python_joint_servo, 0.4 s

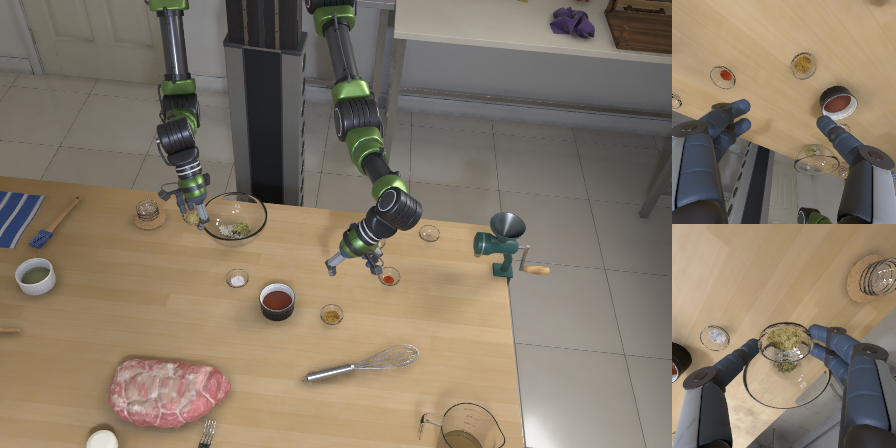R joints -19 23 102 13 -92 157, 586 -33 151, -3 -9 -100, -70 -71 8, 51, tips 0 -34 145, 12 34 146, -12 35 147. L joints 22 59 44 43 -102 118, 711 388 202, -21 -14 -97, 57 -82 -1, 73, tips 0 46 145, 12 -44 147, -12 -45 147. Torso joints 714. Base. Camera 1695 442 1412, -67 -7 -74, -15 99 5
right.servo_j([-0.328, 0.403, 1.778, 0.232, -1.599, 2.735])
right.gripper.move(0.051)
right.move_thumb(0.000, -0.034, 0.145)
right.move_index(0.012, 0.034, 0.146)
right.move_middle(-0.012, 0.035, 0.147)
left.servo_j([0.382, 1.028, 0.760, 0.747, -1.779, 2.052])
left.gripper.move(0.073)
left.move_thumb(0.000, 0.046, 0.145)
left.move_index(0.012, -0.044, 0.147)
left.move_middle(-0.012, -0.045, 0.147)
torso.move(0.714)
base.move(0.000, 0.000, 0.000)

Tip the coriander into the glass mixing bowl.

right.servo_j([-0.597, 0.313, 1.864, 0.047, -1.645, 2.642])
right.gripper.move(0.037)
right.move_thumb(0.000, -0.026, 0.144)
right.move_index(0.012, 0.027, 0.145)
right.move_middle(-0.012, 0.028, 0.146)
left.servo_j([0.381, 1.029, 0.757, 0.746, -1.776, 2.052])
left.gripper.move(0.074)
left.move_thumb(0.000, 0.047, 0.145)
left.move_index(0.012, -0.045, 0.147)
